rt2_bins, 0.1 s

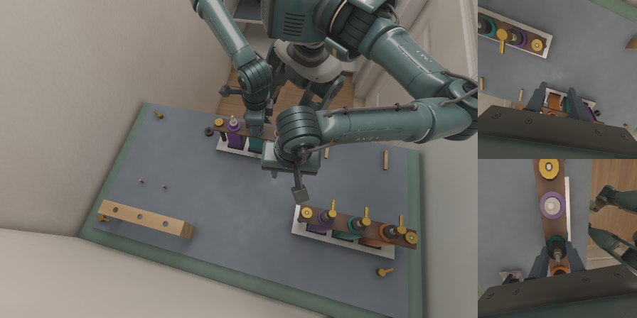R 370 174 165, 0 0 -100, -73 -68 0, 32. L 439 359 244, 0 0 -100, 66 -75 0, 41. Base. Camera 608 463 783, -19 -36 -91, -77 64 -9

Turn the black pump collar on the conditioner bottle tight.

0 128 128 128 128 128 131 146 128 128 128 128 128 128 160 128 128 128
